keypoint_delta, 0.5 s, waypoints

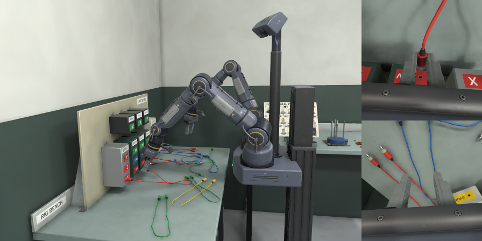R 45 412 1992, -17 98 12, -59 0 -81, 34. L -190 496 1486, -36 93 7, -20 0 -98, 14. Base. Camera 574, 0 16 99, 100 2 0

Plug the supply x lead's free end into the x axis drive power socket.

R500500500 L481500503503499512497499486 B500500500
